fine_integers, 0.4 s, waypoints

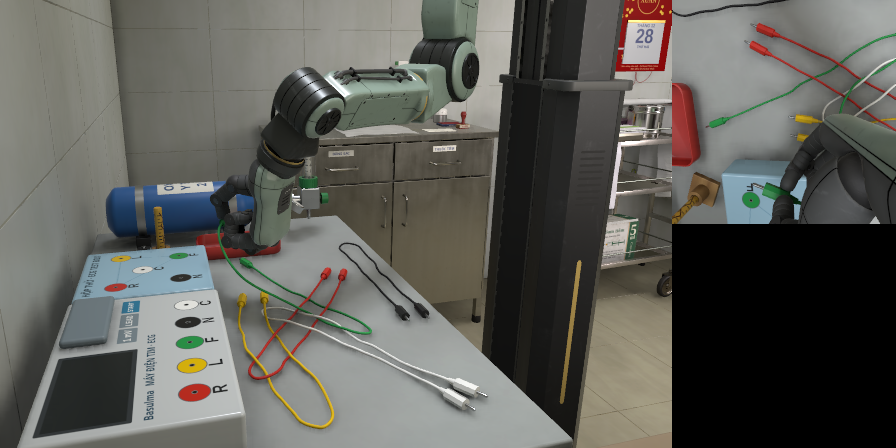R 479 123 127, 77 -54 -34, -33 11 -94, 0, tips 22 42 128, 25 68 130, 8 54 76, -13 52 67. Base. Camera 435 1000 385, -15 -95 -29, -99 15 0
47873,12271,12737,-11273,19304,-14322,0,2241,4228,12849,2457,6780,13031,827,5384,7581,-1330,5155,6721,0,0,0

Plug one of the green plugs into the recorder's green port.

48658,16911,14068,-7685,18998,-13842,0,2341,5071,12505,2653,5977,12629,826,5435,7525,-1332,5158,6713,12,0,0
